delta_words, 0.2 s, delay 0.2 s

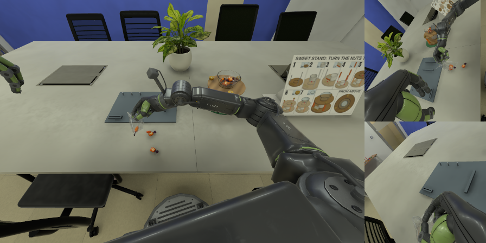R -196 356 313, -72 46 -52, -42 30 86, 0, tips 17 35 106, 20 47 106, 7 45 63, -10 43 56, -22 42 51. L -409 167 228, 0 100 0, -72 0 -70, 29, tips 15 -25 125, 24 -68 125, 7 -69 125, -10 -40 66, -21 -39 59. Base. Head -16 50. Camera 506, 0 77 64, 100 0 0

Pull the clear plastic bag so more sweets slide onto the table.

R left 53 down 27 near 11 tipaway 7 ccw 11 tipright 8t502507495i502491494m500500500r500500500l501499500 L right 0 tipaway 0 open 1t500500500r500500499l501500499 B500500500
